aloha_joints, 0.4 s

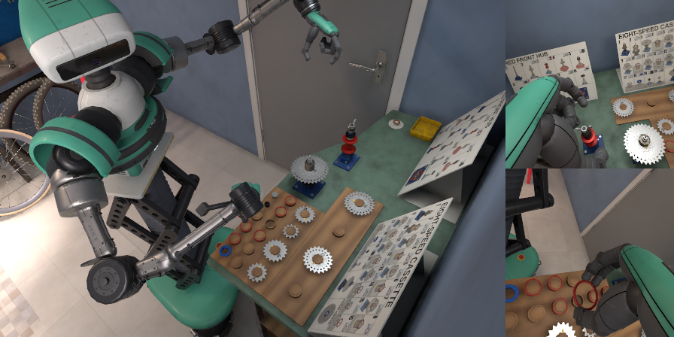R joints 46 48 -42 104 100 -92 -65, 381 -151 210, 0 2 -100, -37 93 2, 35, tips 15 22 124, 24 72 125, 6 73 125, -10 43 56, -22 42 51. L joints 73 52 -35 79 89 -86 12, 548 271 435, -10 -40 -91, -96 28 -1, 40, tips 16 -9 117, 15 -85 118, 6 -43 75, -9 -40 66, -21 -39 60. Torso joints 382. Base. Camera 603 -663 995, -22 64 -74, 97 21 -10
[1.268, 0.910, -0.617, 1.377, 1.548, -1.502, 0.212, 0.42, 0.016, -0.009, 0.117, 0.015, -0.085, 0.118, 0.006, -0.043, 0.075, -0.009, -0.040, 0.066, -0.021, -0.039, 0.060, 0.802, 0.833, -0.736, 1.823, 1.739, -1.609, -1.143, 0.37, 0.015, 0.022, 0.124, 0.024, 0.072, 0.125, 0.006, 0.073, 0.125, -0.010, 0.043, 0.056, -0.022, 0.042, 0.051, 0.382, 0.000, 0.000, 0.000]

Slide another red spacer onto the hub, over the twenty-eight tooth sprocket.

[1.272, 0.907, -0.619, 1.379, 1.546, -1.504, 0.218, 0.42, 0.016, -0.009, 0.117, 0.015, -0.085, 0.117, 0.006, -0.044, 0.075, -0.009, -0.040, 0.065, -0.021, -0.039, 0.060, 0.797, 0.838, -0.732, 1.825, 1.744, -1.607, -1.150, 0.21, 0.017, 0.032, 0.122, 0.023, 0.067, 0.124, 0.006, 0.068, 0.124, -0.010, 0.043, 0.056, -0.021, 0.042, 0.051, 0.382, 0.046, 0.086, -0.036]
